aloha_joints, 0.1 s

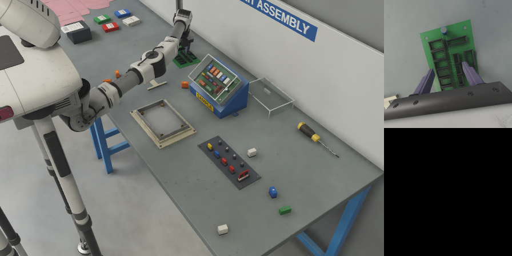R joints -6 95 -89 37 -78 83 -41, 883 351 26, 2 25 -97, 99 -10 0, 67. Torso joints 554. Base. Camera 22 -1075 1044, 40 62 -68, 83 -55 -1
[-0.110, 1.654, -1.560, 0.643, -1.358, 1.452, -0.716, 0.61, 0.554, 0.000, 0.000, 0.000]

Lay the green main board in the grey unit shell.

[-0.104, 1.651, -1.564, 0.659, -1.364, 1.445, -0.717, 0.61, 0.554, 0.000, 0.000, 0.000]
